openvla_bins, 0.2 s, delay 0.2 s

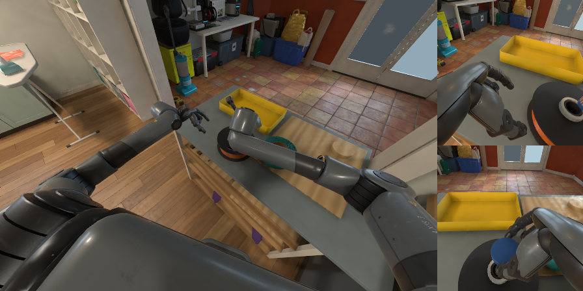R 108 -93 662, -29 17 94, 89 -32 33, 30, tips 17 13 124, 26 74 125, 6 45 63, -14 43 56. L -71 -103 727, 64 55 53, -8 74 -67, 44, tips 17 -5 124, 27 -87 125, 6 -44 75, -13 -40 67. Base. Camera 1437, 0 -62 -78

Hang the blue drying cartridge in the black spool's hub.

127 129 131 128 128 128 39 128 127 128 128 128 128 128 128 128 128 128 128 128 128 128 128 128 128 117 128 128 128 128 128 128 128 128 128 128 128 128 128 128 128
